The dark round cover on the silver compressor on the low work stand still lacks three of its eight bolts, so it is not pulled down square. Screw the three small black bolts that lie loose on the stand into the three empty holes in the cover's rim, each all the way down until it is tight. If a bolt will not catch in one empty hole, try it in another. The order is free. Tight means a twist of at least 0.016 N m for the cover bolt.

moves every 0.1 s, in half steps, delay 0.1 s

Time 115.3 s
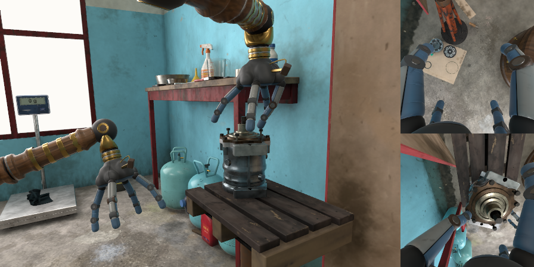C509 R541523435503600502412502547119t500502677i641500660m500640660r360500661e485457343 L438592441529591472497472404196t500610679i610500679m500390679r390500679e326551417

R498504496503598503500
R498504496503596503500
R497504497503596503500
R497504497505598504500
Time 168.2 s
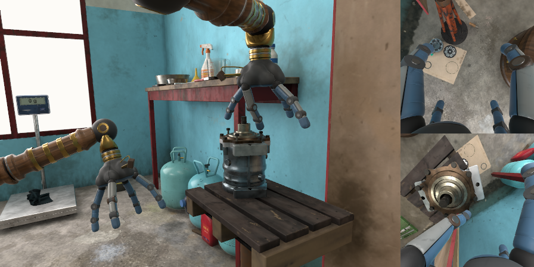C509 R541523436502600503575497566121t500500678i641500660m500640660r360500661e485458344 L438592441529591472497472404196t500610679i610500679m500390679r390500679e326552417

R500498494497406497500
R498496496497406497500
R497498497498406496500
R498498499498406496500
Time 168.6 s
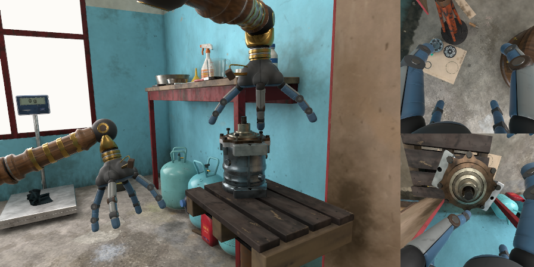C509 R541523435502600503511497599121t500500678i641500660m500640660r360500661e485457344 L438592441529591472497472404196t500610679i610500679m500390679r390500679e326551417

R498498496497406497500e495490509
R497498497497404497500
R500496497498404496500
R498498499498406496500
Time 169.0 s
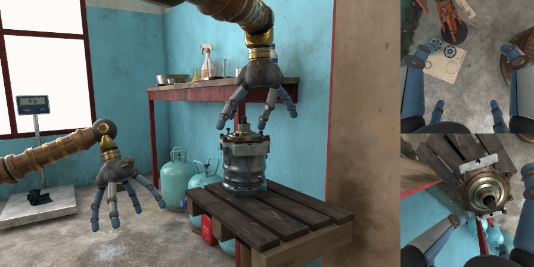C509 R541523435503600502442500581121t500500678i641500660m500640660r360500661e486456343 L438592441529591472497472404196t500610679i610500679m500390679r390500679e326551417

R498498496498406496500
R497498497497406497500e496492505
R498498496497406497500
R500496497498406496500
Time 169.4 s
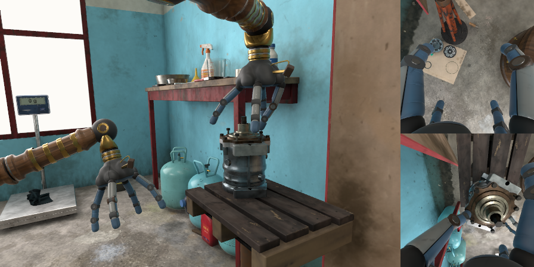C509 R541524435503600503405502531121t500500678i641500660m500640660r360500661e486456342 L438592441529592472497472404196t500610679i610500679m500390679r390500679e326552417

R500496497498406496500
R498502496498430499500
R497510497500470500500
R498510499502520501500
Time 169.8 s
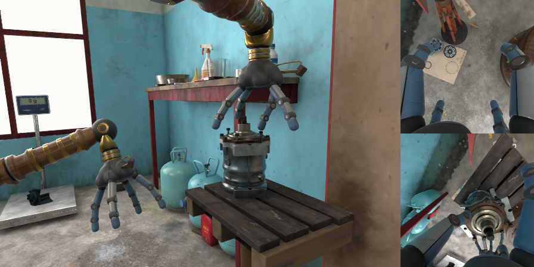C509 R541524435503600503407504464121t500500678i641500660m500640660r360500661e487456342 L438592441529591472497472404196t500610679i610500679m500390679r390500679e326552417

R497506497502566501500
R497506497503590503500
R498506496503598503500
R498504496502598504500
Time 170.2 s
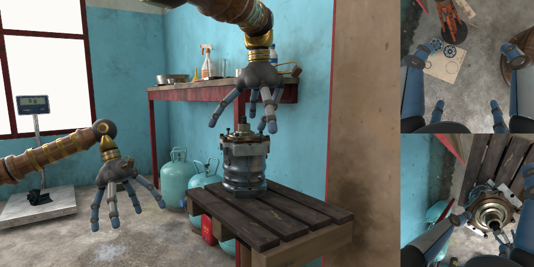C509 R541524435504600503401503512119t500502678i641500660m500640660r360500661e486457342 L438592441529591472497472404196t500610679i610500679m500390679r390500679e326552417

R497504497502598504500
R497504497503598503500
R497504497503598503500
R498504496503596503500
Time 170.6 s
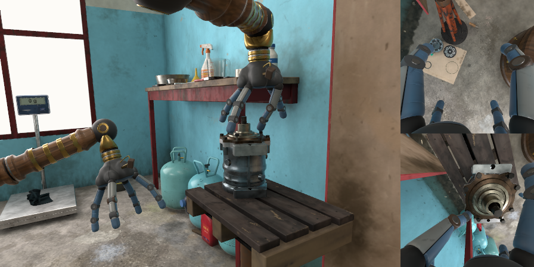C509 R541524435504600503435500576119t500502677i641500660m500640660r360500661e485458343 L438592441529591472497472404196t500610679i610500679m500390679r390500679e326552417

R498504496503596503500
R498504496505598504500e495500509
R498504496503598505500
R498504496502596504500
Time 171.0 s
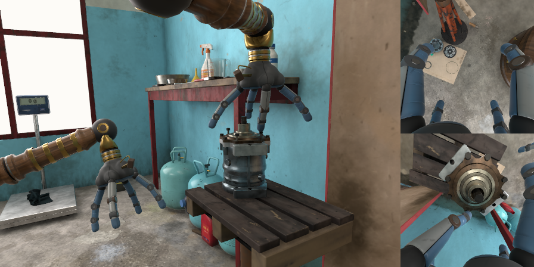C509 R541524435503600503502497600119t500502678i641500660m500640660r360500661e485459344 L438592441529591472497472404196t500610679i610500679m500390679r390500679e326552417

R497504497503596503500
R497504497503598503500
R498504496503598503500
R498504496503598503500e498502506
